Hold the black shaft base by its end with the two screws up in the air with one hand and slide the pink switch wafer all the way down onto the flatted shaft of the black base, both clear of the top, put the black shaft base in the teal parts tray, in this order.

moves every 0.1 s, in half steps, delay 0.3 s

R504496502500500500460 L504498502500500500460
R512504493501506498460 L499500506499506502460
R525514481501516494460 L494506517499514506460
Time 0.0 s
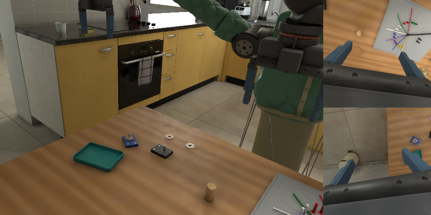C526 R445539470500600500583500444110e494483588 L555549358500600500583500444110e681511354

R536526466502524492468 L488514525498522510460
R544532459502530490500 L485520531497528512467
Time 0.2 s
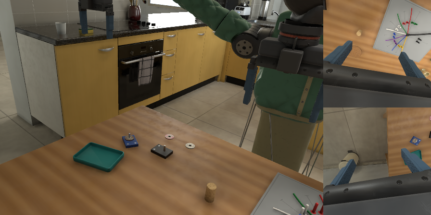C526 R445540470501600500582500443085e494483587 L555549359500600500582500443098e681511354

R550536455502534487500 L483522536498530514500
R552540451502536487500 L484522539498532514500
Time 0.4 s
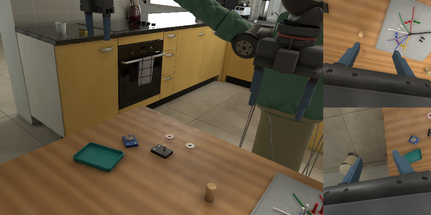C526 R449543466504600501577498436067e494482584 L553551361497600499577502437058e681512353

R552538451502536487500 L484520539498534514500e494526495
R551536453502536487500 L482522538498532514500
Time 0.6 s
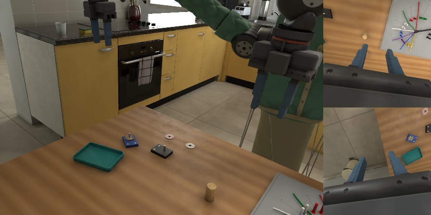C526 R453547462508600501568495427053e494480580 L551554365492600499570505429043e681515353

R552538451500536487500 L481522540497534516500
R550538451500536487500 L481522540497532516500
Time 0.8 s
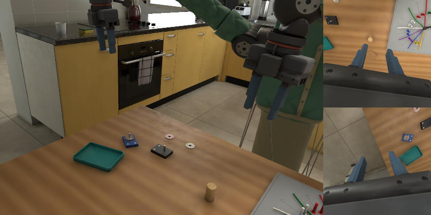C526 R458551456512599500558493419053e494479576 L549556369487599499561507421043e681517352

R550538451502534487500 L484520539498532514500
R550536451502534487500 L484522539498532514500
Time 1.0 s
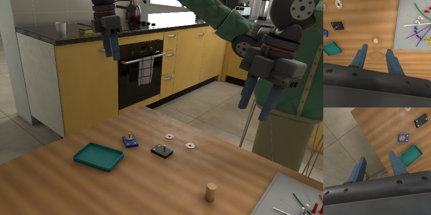C526 R462554452516599499549492413053e493478573 L548558372483599500553509416043e681518352

R550536451502536487500 L484520539496532514500
R549536452502536487500 L483522541496532514500
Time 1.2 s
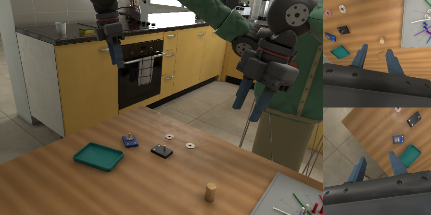C526 R467559447520598498537490408053e493478569 L546560376478597501542510410043e681521351

R552536451500536487500e478532452 L480520542498534514500e486534498
R550538451500534487500e475538455 L483522541498534514500
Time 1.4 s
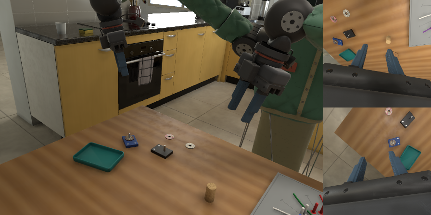C526 R473564441525597495522489403053e492477562 L543564380472596503528511405043e681526350

R546538453502534487500e475540455 L483520541498532514500
R548536450502536487500e475540455 L483520541498532514500
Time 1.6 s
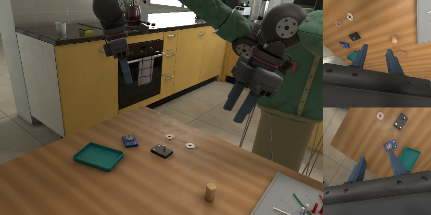C526 R477567437528596493512490401053e492477560 L542566384469595505519511402043e680527350

R550538451500536487500e480534453 L484522539498532514500
R547538452500536487500e485528451 L483520541497532516500
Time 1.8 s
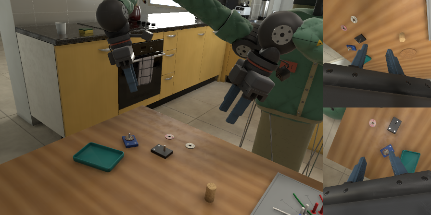C526 R483573430532594489496490401053e489481555 L539568389464593509503510401043e679531350

R546540455502534487500e481540456 L485520541498532514500
R542546458502536487500e478544457 L485520542498532514500
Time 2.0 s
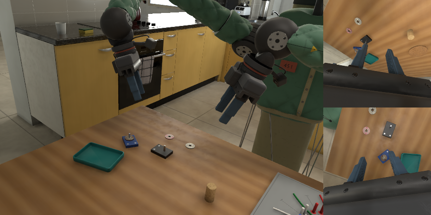C526 R487577425535593485482491402053e487484552 L537571393461591512491509401043e679535350

R532550464502534487500 L484518539498530514500
R527552471501532489500 L487518538496530514500
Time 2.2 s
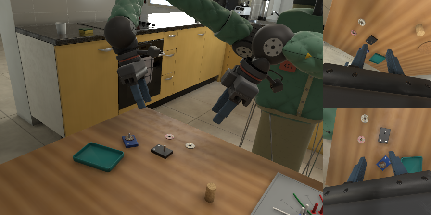C526 R492582420537591482470493405053e486487549 L535574397458589516479508402043e678539350

R520550481500528491500 L489516532497526512500
R511546490500524491500 L492512527498522510500
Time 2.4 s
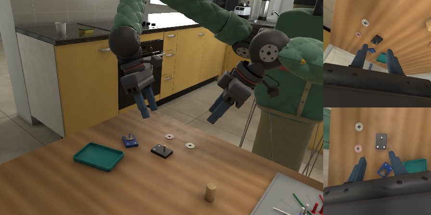C526 R495587416539590478458495409053e485490546 L533576401455587520468505405043e676542350

R506540496499518493500 L494508522498516508500
R503534499500514496500 L496506518499514506500
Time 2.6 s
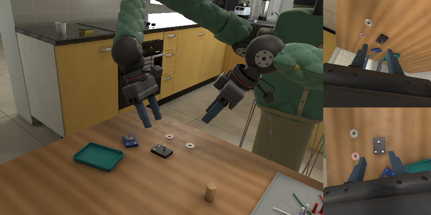C526 R497593413539588474449497414053e484491544 L532578405454586523459503409043e675545350

R503524499501510498500 L497504512
hold
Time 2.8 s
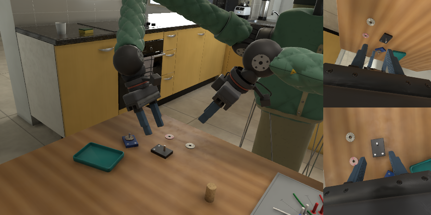C526 R498597413540587472444499417053e484492543 L531579407453585525454501411043e674547350

hold
L504496502
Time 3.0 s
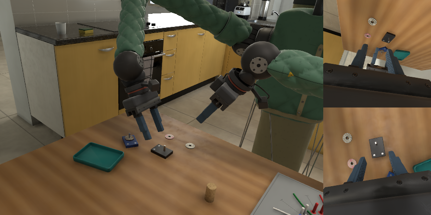C526 R498601412540587470439500420053e483494542 L530580408453584527450500413043e674549350

hold
L502496501500502500500
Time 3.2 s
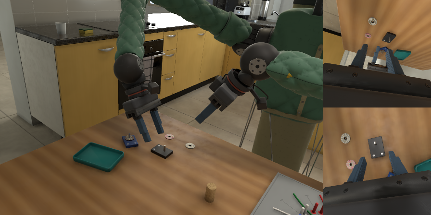C526 R498601412539587470439500421053e483494542 L530580408453584527450500413043e673549350

hold
R504494502
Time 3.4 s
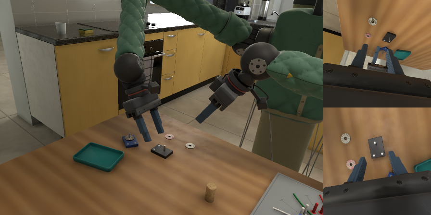C526 R498601412539587470439500421053e483494542 L530580409453584527450500413043e673549350

R504492502
hold
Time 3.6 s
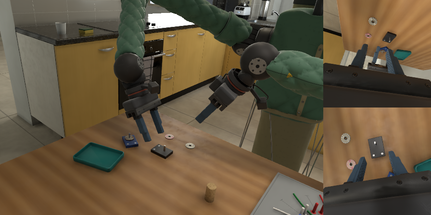C526 R498601412539587470439500421053e483494542 L530580408453584528449500414043e673549350

R504496502
hold
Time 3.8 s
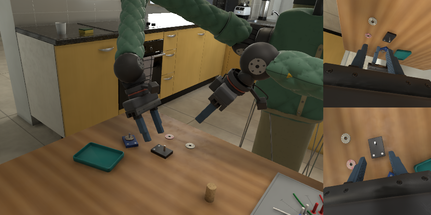C526 R498601412539587470439500421053e483493542 L530580408453584528449500414043e673549350

R504500500
R505512498
R506522496
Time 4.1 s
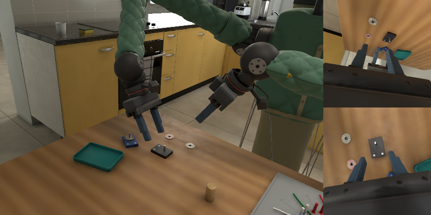C526 R498600412539587470439500421053e483493542 L530580408453584528449500414043e673549350

R507528494
R509526495498502499500
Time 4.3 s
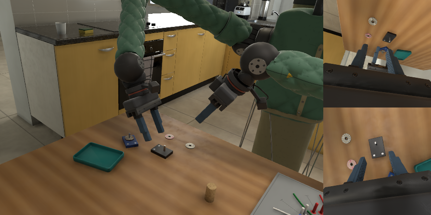C526 R498601412539587470439500421053e483494541 L530580408453584528449500414043e673549350

R509522495
R508516497500500500500
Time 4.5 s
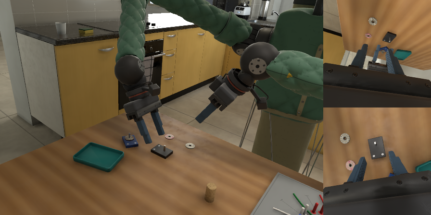C526 R499604412539587470439500421053e483495540 L530580408453584528449500414043e673549350

R507510499
R505508498
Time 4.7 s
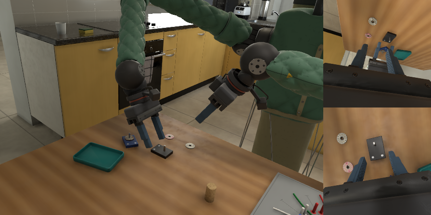C526 R499607411540586469439500421053e482496539 L530580408453584528449500414043e673549350

hold
R502500501
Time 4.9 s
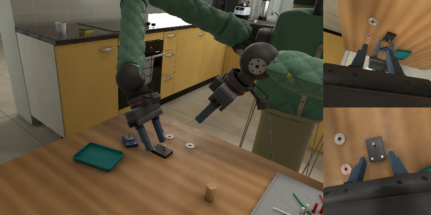C526 R500609411540586469439500421053e482497538 L530580408453584528449500414043e673549350

R502496501500500500477
hold
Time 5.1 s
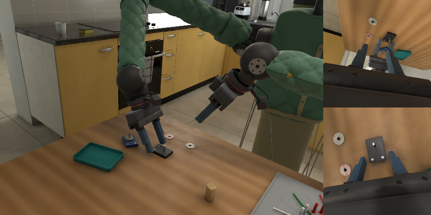C526 R500610411540587469439500421053e482497537 L530580408453584528449500414043e673549350

hold
hold
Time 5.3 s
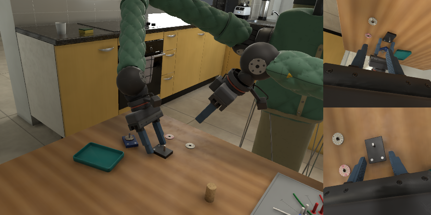C526 R500610411540587469439500421053e482497537 L530580408453584528449500414043e673549350

hold
hold
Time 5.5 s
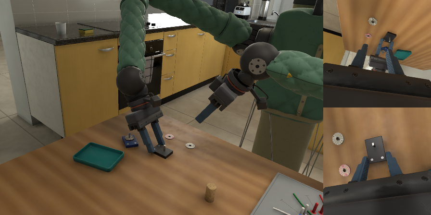C526 R500610410540586469439500421039e482497537 L530580408453584528449500414043e673549350

R502482501 L487504518
R501466503 L469514538
R493446506500496500500 L452522555e436512518
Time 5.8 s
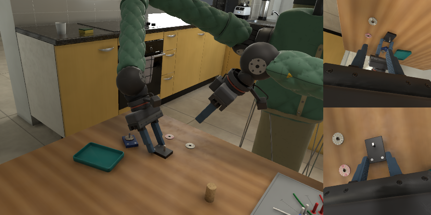C526 R500610410540586469439500421039e482497537 L530580408453584528449500414043e673549350

R482434509500490500500 L445524560499498502500e427510523
R465426512500482500500e498504510 L443526564
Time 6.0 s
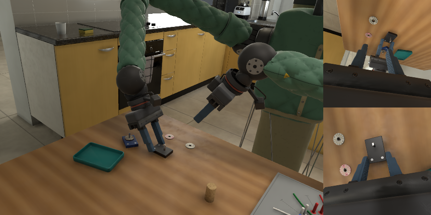C526 R500607411540587469439500421039e482496538 L527582412453584528449500414043e669550351

R450430516500476500500 L447530561
R439444518497474501500 L454534551
